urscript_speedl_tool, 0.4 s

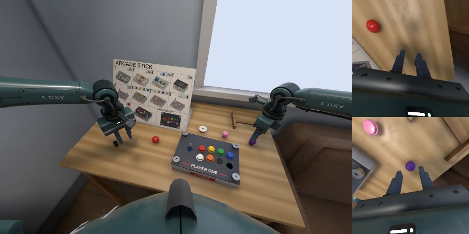R 347 447 355, 0 100 0, 76 0 64, 40. L -201 421 321, 1 100 0, -78 0 -62, 27. Base. Camera 513, 0 69 72, 100 0 0

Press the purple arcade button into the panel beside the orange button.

speedl(in_tool([-0.001, 0.001, 0.013, 0.00, 0.00, 0.00]), a=5) # right
rq_move(162) # right
speedl(in_tool([0.000, 0.000, 0.000, 0.00, 0.00, 0.00]), a=5) # left
rq_move(193) # left
set_base([0.000, 0.000, 0.000])
